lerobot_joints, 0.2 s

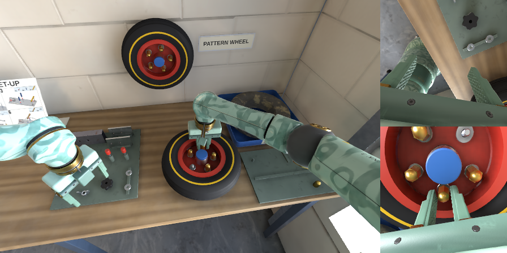R joints 61 15 -72 61 89 -99 -103, 530 -126 101, 0 0 -100, 7 100 0, 24. L joints 95 50 -117 118 -123 79 98, 374 227 187, -1 0 -100, 77 -64 0, 87. Torso joints 458. Base. Head -9 47. Camera 111 -12 675, 67 -10 -73, -15 -99 0
{"right_j1.pos": 60.6, "right_j2.pos": 15.4, "right_j3.pos": -71.7, "right_j4.pos": 60.6, "right_j5.pos": 89.1, "right_j6.pos": -98.8, "right_j7.pos": -103.3, "right_grip.pos": 21, "left_j1.pos": 94.8, "left_j2.pos": 50.0, "left_j3.pos": -117.3, "left_j4.pos": 117.8, "left_j5.pos": -123.3, "left_j6.pos": 78.9, "left_j7.pos": 97.9, "left_grip.pos": 79, "t1.pos": 458.1, "forward.pos": 0.0, "left.pos": 0.0, "turn_left.pos": 0.0, "pan.pos": -8.6, "tilt.pos": 47.1}

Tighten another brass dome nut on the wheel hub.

{"right_j1.pos": 60.4, "right_j2.pos": 15.3, "right_j3.pos": -71.5, "right_j4.pos": 60.6, "right_j5.pos": 88.9, "right_j6.pos": -98.8, "right_j7.pos": -130.8, "right_grip.pos": 21, "left_j1.pos": 94.8, "left_j2.pos": 50.0, "left_j3.pos": -117.3, "left_j4.pos": 117.8, "left_j5.pos": -123.3, "left_j6.pos": 78.9, "left_j7.pos": 97.8, "left_grip.pos": 79, "t1.pos": 458.1, "forward.pos": 0.1, "left.pos": 0.0, "turn_left.pos": 0.0, "pan.pos": -8.8, "tilt.pos": 47.0}
